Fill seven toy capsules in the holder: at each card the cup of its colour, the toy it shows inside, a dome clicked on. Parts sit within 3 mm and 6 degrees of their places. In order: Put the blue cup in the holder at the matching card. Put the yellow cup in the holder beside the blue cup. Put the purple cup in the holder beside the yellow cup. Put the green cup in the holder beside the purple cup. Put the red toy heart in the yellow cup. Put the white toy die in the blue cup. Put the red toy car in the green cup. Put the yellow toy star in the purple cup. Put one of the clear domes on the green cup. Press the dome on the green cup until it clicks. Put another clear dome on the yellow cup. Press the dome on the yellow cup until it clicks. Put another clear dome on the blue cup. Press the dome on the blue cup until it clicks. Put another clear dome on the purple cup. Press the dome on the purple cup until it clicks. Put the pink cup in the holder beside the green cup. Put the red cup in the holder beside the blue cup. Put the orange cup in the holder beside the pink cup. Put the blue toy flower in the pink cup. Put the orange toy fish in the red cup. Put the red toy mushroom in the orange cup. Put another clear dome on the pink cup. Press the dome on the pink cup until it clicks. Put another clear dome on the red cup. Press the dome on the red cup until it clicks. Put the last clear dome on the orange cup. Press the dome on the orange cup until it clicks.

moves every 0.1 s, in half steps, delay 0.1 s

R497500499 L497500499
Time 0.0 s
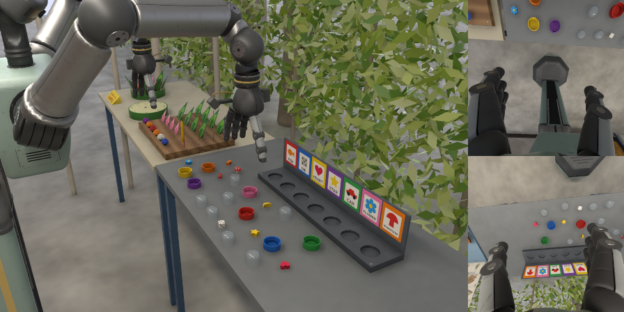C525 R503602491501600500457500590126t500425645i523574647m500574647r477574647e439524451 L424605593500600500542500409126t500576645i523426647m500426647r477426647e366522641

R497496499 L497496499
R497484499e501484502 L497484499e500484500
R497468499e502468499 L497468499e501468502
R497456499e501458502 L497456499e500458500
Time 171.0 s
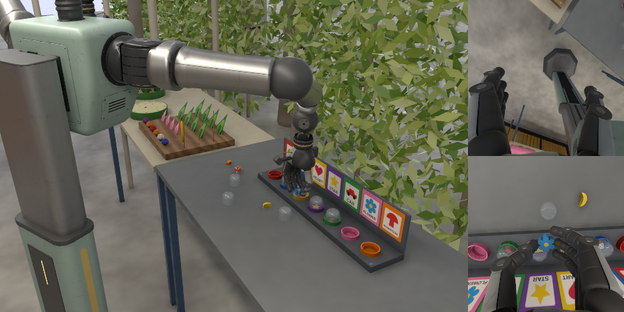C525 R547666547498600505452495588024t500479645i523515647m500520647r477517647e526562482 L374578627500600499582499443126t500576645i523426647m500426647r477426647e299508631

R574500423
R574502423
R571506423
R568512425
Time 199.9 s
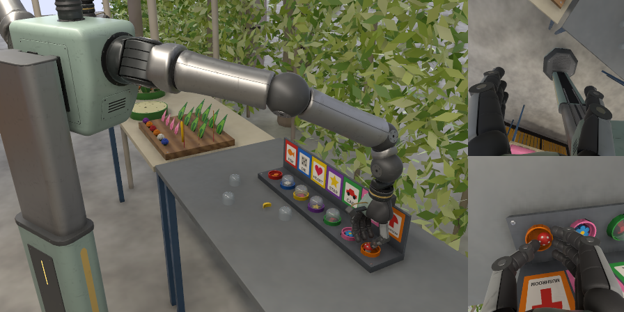C525 R587678497496599510457490590019t500481645i523517646m500517647r477516646e525570481 L374578627500600499582499443126t500576645i523426647m500426647r477426647e299508631

Rt500501500
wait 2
R497506499t500503500i500497500m500496500r500497500
R499512498t500504500i500495500m500495500r500496500
Rt500504500m500495500r500496500
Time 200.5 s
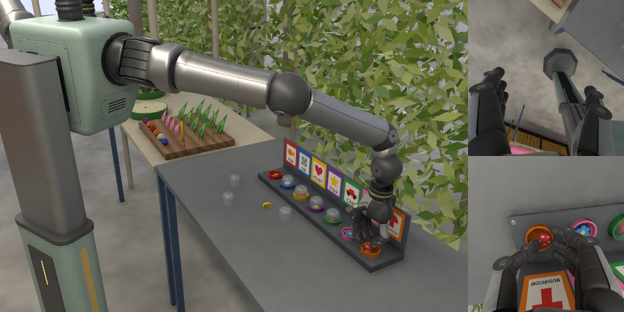C525 R587678497496599509457490590016t500483645i523516646m500516647r477515646e525570481 L374578627500600499582499443126t500576645i523426647m500426647r477426647e299508631

R498502497t500501500i500499500m500499500r500499500
R498500494t500501500
R502500492t500501500i500500499m500499500r500499500
R502500489i500499500r500499500
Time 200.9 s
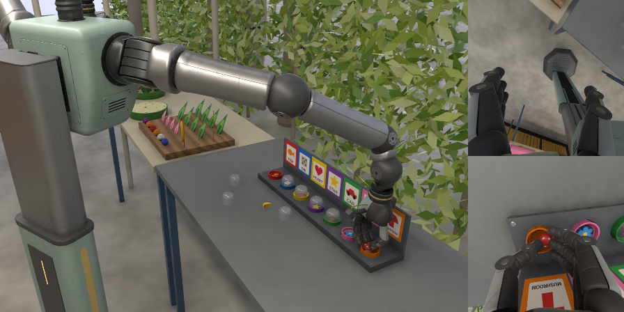C525 R588680497496599509457490590010t500485645i523513647m500513647r477513646e525571482 L374578627500600499582499443126t500576645i523426647m500426647r477426647e299508631

R502500489
hold
R499498498
R497492499m500499500
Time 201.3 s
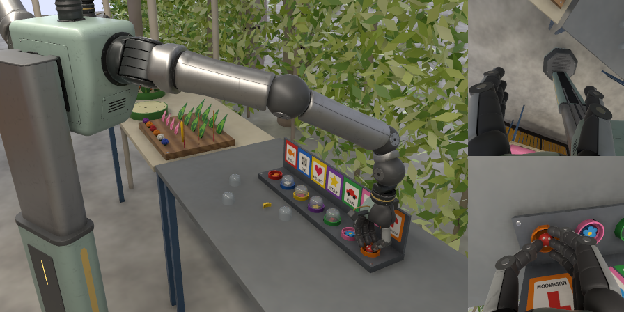C525 R588680495496599510457490590009t500486645i523512646m500513647r477512646e525572482 L374578627500600499582499443126t500576645i523426647m500426647r477426647e299508631

R497488499t500499500i500501500m500501500r500501500
Rt500497500i500503500m500504500r500503500
R499496498i500504500r500504500
Rt500497500
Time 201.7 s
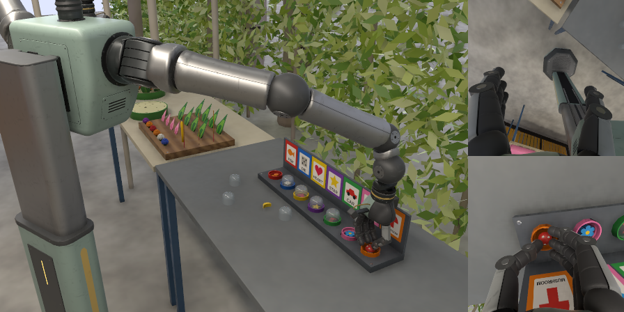C525 R588678495496599510457490590010t500485645i523513646m500513647r477512646e525571481 L374578627500600499582499443126t500576645i523426647m500426647r477426647e299508631

hold
hold
hold
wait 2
R497484499
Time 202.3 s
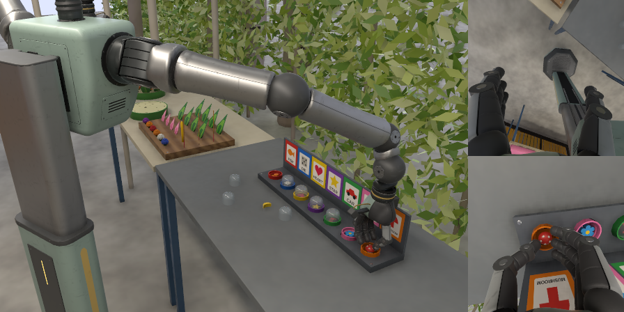C525 R588678495496599509457490590016t500482645i523516647m500516647r477516646e525571481 L374578627500600499582499443126t500576645i523426647m500426647r477426647e299508631

R493466504t500498500i500502500m500502499r500502500
R475456524t500495500i500505500m500505499r500505500
R453456544498500501500t500492500i500508500m500509500r500509500
R437466557497500499500t500489500i500511500m500511500r500511500
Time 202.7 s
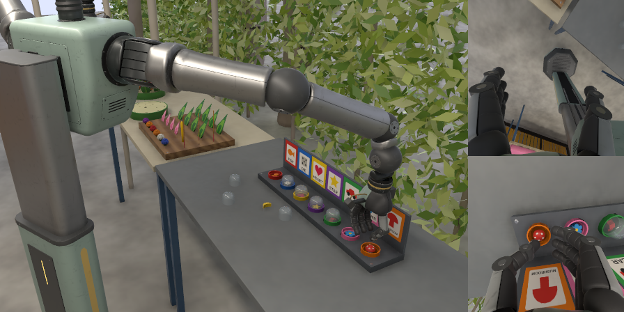C525 R585671498496599509457490590021t500480645i523518647m500518646r477518646e523566476 L374578627500600499582499443126t500576645i523426647m500426647r477426647e299508631

R430480567t500488500i500512500m500512500r500512500
R423492572t500487500i500512500m500512500r500512500
R422498574498500501500t500489500i500510500m500510500r500510500
R423500572t500493500
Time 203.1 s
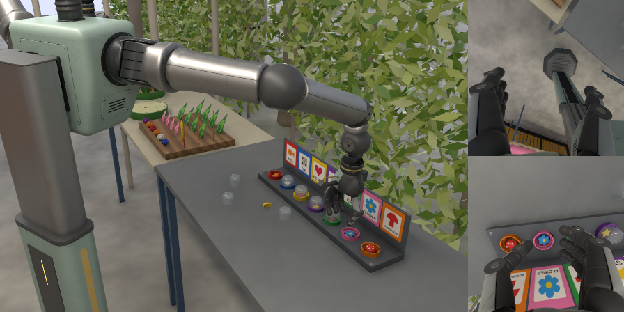C525 R569667513497600507457492590047t500467645i523532647m500532647r477532646e520562468 L374578627500600499582499443126t500576645i523426647m500426647r477426647e299508631

R424500573500498500500
R423502572499498498500
R425504571
R425508571
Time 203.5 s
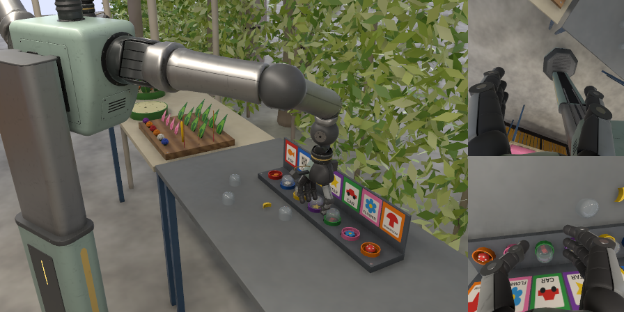C525 R553667529498600506457494590056t500463645i523536647m500536646r477536646e520562468 L374578627500600499582499443126t500576645i523426647m500426647r477426647e299508631

R426514569498500501500
R435520561e519510543
R447526550499500498500
R465526531
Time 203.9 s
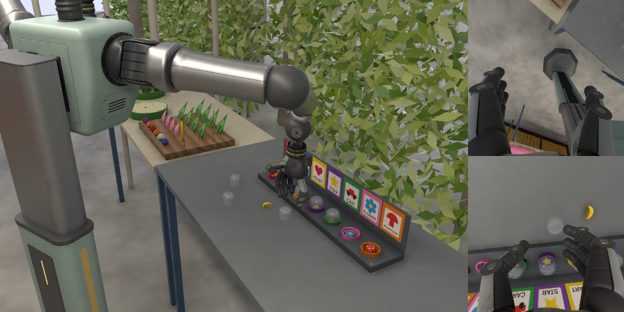C525 R538670543498600505457495590056t500462645i523536647m500536646r477536646e523565476 L374578627500600499582499443126t500576645i523426647m500426647r477426647e299509631

R481526511
R494514502
hold
hold
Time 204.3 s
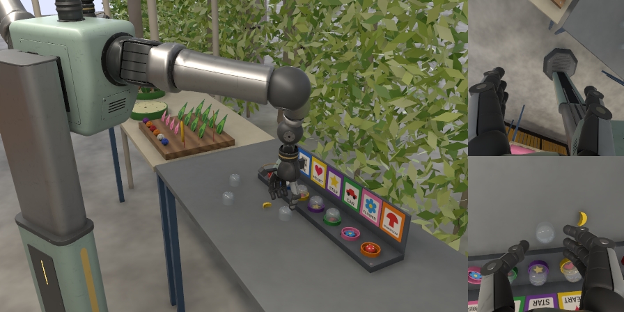C525 R535674546498600505457495590056t500462645i523536647m500536646r477536646e525567480 L374578627500600499582499443126t500576645i523426647m500426647r477426647e299509631

hold
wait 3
R500510500
R500522500
R500534500
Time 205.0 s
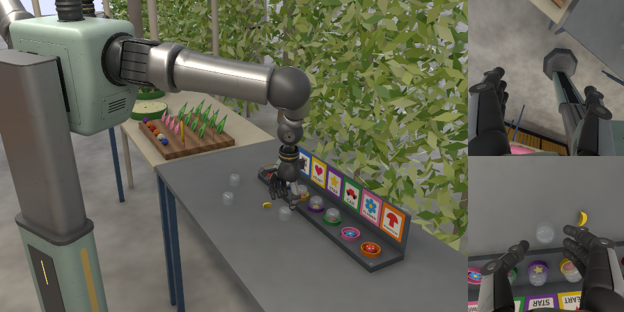C525 R535675547498600505457495590056t500462645i523536647m500536646r477536646e525567480 L374578627500600499582499443126t500576645i523426647m500426647r477426647e299509631

R500538500t500502500i500498500m500498500r500498500
R499532498t500505500i500495500m500495500r500495500
R499520498t500509500i500491500m500492500r500492500
R496510498t500511500i500489500m500489500r500489500
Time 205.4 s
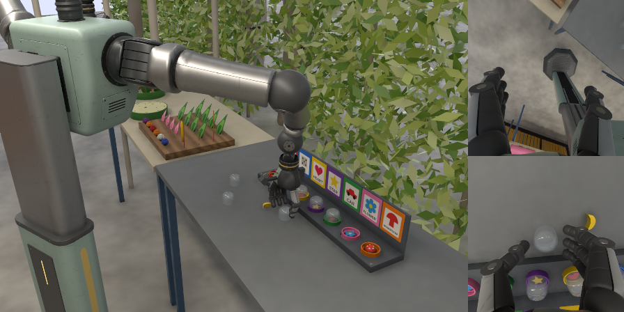C525 R535682547498600505457495590054t500464645i523535647m500535646r477535646e525569483 L374578627500600499582499443126t500576645i523426647m500426647r477426647e299509631

Rt500512500i500488500m500488500r500488500
Rt500511500i500489500m500489500r500489500
Rt500502499i500501500m500499500r500502500
Rt500504497i500503499m500497498r500503499
